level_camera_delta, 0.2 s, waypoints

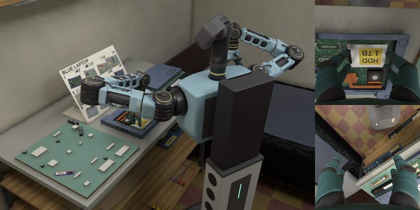R 366 698 1426, 0 100 0, -95 0 -30, 112, tips 19 -66 131, 19 66 131, -19 66 131, -19 -66 131. L -79 873 1265, 0 100 0, -51 0 -86, 80, tips 19 47 131, 19 -49 131, -19 -48 131, -19 47 131. Base. Camera 1740, 0 53 85, 100 0 0

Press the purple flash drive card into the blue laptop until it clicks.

R501500499500500500500r500500500 L501478499500500500503t500502500i500500500m500500500r500502500 B500500500
